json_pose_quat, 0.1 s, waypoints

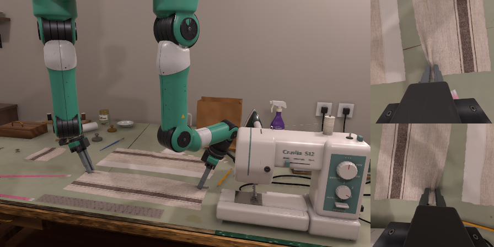R 190 -230 15, -2 37 -93, 100 5 0, 16. L 169 253 15, 1 -38 -93, -100 -4 0, 9. Base. Camera -778 -479 530, 92 30 -26, 31 -95 1
{"right": {"position": [0.190, -0.230, 0.015], "rotation": [0.138, -0.678, -0.710, -0.132], "gripper": 0.016}, "left": {"position": [0.169, 0.253, 0.015], "rotation": [0.134, 0.708, -0.679, 0.138], "gripper": 0.009}, "base": [0.000, 0.000, 0.000]}

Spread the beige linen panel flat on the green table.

{"right": {"position": [0.196, -0.228, 0.011], "rotation": [0.134, -0.678, -0.710, -0.131], "gripper": 0.008}, "left": {"position": [0.172, 0.252, 0.011], "rotation": [0.131, 0.710, -0.678, 0.139]}, "base": [0.000, 0.000, 0.001]}
